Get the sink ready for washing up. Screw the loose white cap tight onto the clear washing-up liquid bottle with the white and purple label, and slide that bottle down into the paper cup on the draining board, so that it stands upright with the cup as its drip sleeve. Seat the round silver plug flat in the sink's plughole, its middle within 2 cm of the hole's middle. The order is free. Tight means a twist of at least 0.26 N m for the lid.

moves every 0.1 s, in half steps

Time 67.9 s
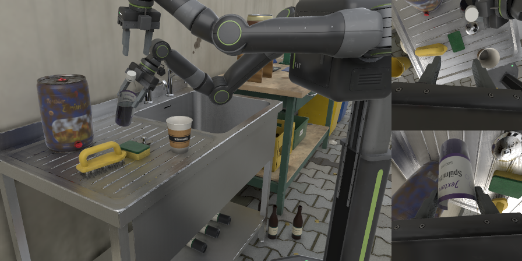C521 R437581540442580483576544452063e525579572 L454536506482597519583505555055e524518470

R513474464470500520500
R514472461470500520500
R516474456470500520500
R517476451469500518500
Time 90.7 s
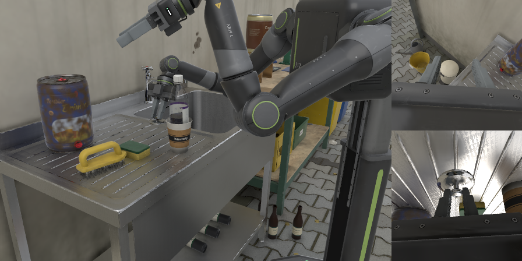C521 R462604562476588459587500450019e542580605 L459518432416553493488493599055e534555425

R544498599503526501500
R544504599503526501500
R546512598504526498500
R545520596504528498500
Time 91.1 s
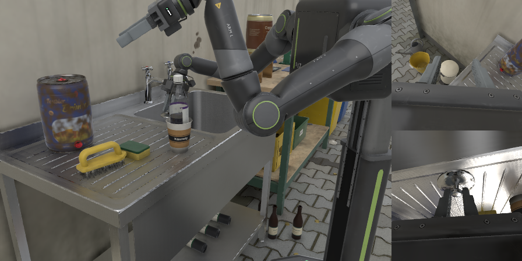C521 R471605584469589466575501434019e557571625 L459518432416553493488493599055e535555425

R543532593502528499500
R541544589502526499500
R540554583502526499500
R538564577500528500500
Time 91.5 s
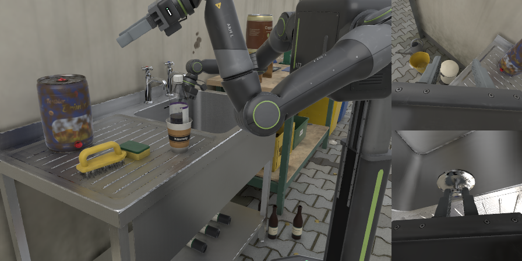C521 R480615604464589474560501420019e571563636 L459518432416553493488493599055e535555425

R535572572498528501500
R533576569499526503500
R534578566499526503500
R533580564498526501500
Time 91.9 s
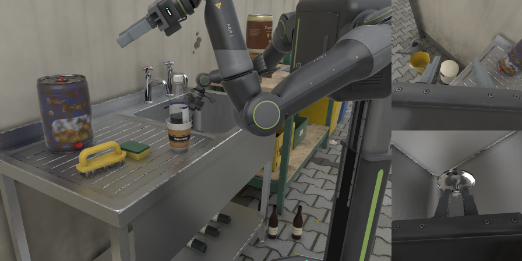C521 R486632620458589481543500410019e581565636 L459518432416553493488493599055e535555425

R534582561498526501500
R535584559499528503500
R535584559499528503500
R534582557499528503500
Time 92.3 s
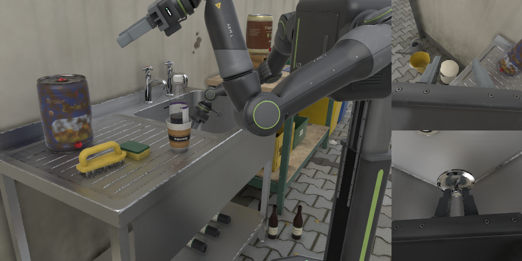C521 R493651634454588488523499403019e586572631 L459518432416553493488493599055e535555425

R534584557499530503500
R535582554502530504500
R534574548504528503500
R530562541503524501500
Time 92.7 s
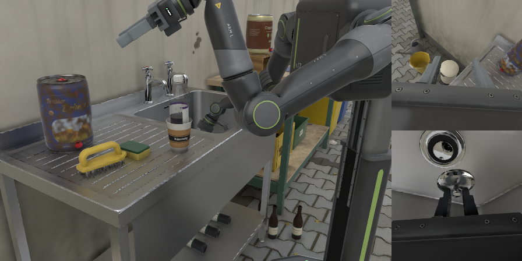C521 R500669646450587499501499400019e585580624 L459518432416553493488493599055e535555425

R524544528502518499500
R515526517502512499500
R509512509
hold
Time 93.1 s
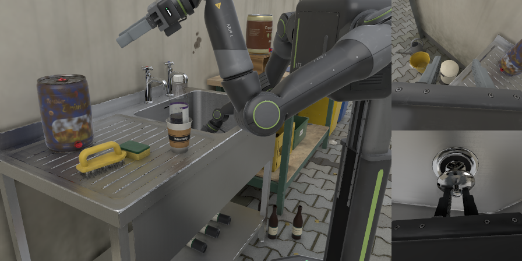C521 R504677651451587504492500400019e582583621 L459518432416553493488493599055e535555425

hold
R501496497
hold
hold
R501496497
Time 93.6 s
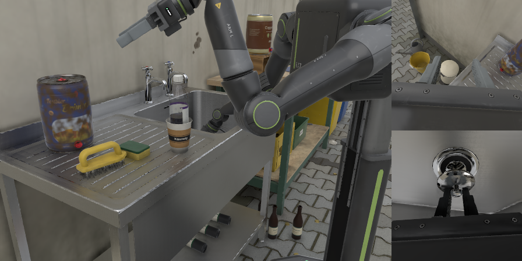C521 R504677650451587504492500400019e582583621 L459518432416553493488493599055e535555425

R501494497
hold
hold
hold
R502504499
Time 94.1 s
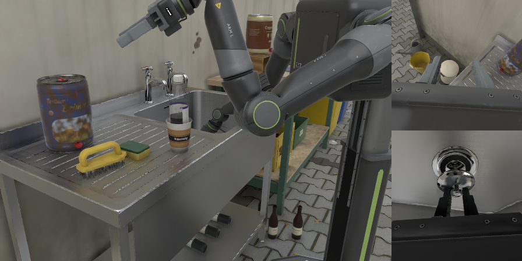C521 R504676650451587504492500400019e582583621 L459518432416553493488493599055e535555425

R502514499
R503524496
R505530497
R504528498
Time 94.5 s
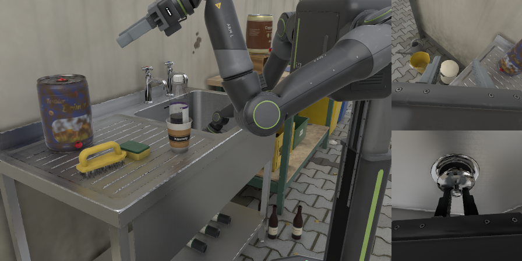C521 R504682650451587504492500400019e577585618 L459518432416553493488493599055e535555425

R502522499
R502514499
R504506498
hold
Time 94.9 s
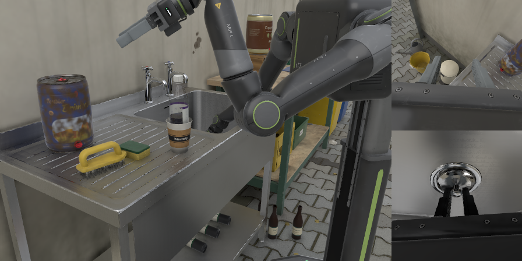C521 R504685650450587504492500400019e572586615 L459518432416553493488493599055e535555425

hold
hold
hold
R504502498500500500531
hold
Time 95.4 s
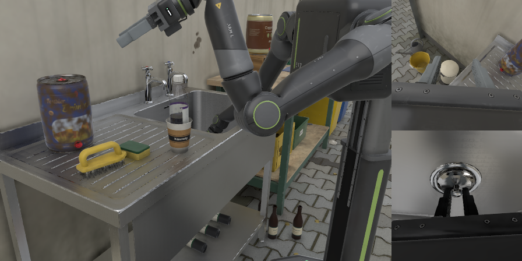C521 R504685650450587504492500400019e571586615 L459518432416553493488493599055e535555425

hold
hold
hold
hold
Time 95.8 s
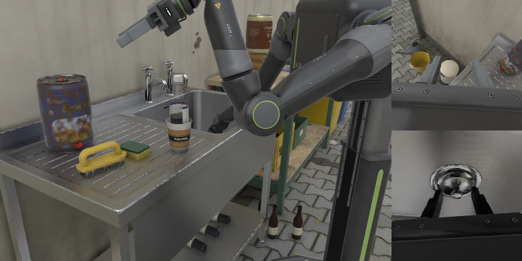C521 R504686650450587504492500400050e571586614 L459519432416553493488493599055e534555425

hold
R502494499
R502492499
R504486500
